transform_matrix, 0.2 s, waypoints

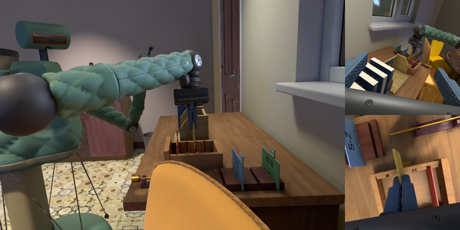R 575 -589 145, -9 -30 -95, -95 33 -1, 2. L 621 58 369, 16 -99 -7, -99 -16 3, 110. Base. Camera 312 -1263 337, 27 94 -21, 95 -29 -7
right matrix: -0.313 -0.945 -0.093 0.575 -0.895 0.326 -0.303 -0.589 0.317 -0.012 -0.948 0.145; gripper: 0.002
left matrix: 0.042 -0.987 0.156 0.621 -0.066 -0.159 -0.985 0.058 0.997 0.031 -0.072 0.369; gripper: 0.110
base: 0.000 0.000 0.000

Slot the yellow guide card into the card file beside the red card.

right matrix: -0.314 -0.945 -0.094 0.568 -0.897 0.328 -0.296 -0.550 0.311 -0.008 -0.950 0.136; gripper: 0.000
left matrix: 0.040 -0.987 0.157 0.621 -0.065 -0.159 -0.985 0.058 0.997 0.030 -0.071 0.369
